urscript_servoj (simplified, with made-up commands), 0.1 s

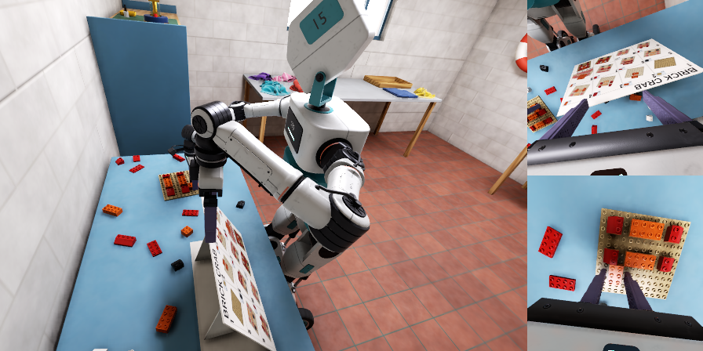R joints 69 29 -79 82 -108 88 34, 513 -149 787, 0 0 -100, 30 -95 0, 42. L joints 114 63 -89 101 -74 110 -139, 420 339 1070, 0 0 -100, 0 100 0, 128. Torso joints 333. Base. Camera 407 799 1533, -18 -80 -58, -98 14 12
right: servoj([1.2027, 0.5027, -1.3717, 1.4385, -1.8914, 1.5419, 0.5984])
right: rq_move(171)
left: servoj([1.9915, 1.1000, -1.5543, 1.7639, -1.2983, 1.9114, -2.4276])
left: rq_move(0)
set_torso([0.333])
set_base([0.000, 0.000, 0.0000])

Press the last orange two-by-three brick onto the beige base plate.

right: servoj([1.2290, 0.5156, -1.3576, 1.4642, -1.8701, 1.5751, 0.6022])
left: servoj([1.9913, 1.1006, -1.5546, 1.7651, -1.2986, 1.9108, -2.4273])
set_base([0.000, 0.000, 0.0002])
